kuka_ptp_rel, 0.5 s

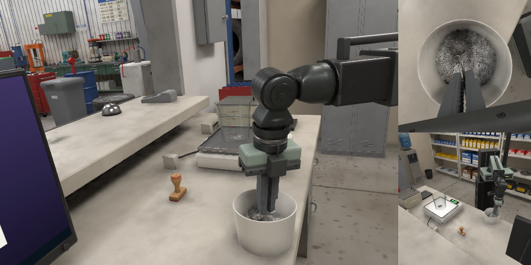R joints 13 74 -6 -88 -92, 631 -161 94, 1 -11 -99, -98 18 -3, 6. Torso joints 749. Camera 939 319 450, -32 -90 -30, -93 36 -9

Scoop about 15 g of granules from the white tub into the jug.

PTP_REL {A1 -15.29, A2 13.9, A3 -30.46, A4 -8.94, A5 11.85}
GRIP(0.0)
SET_torso({t1 1.2})
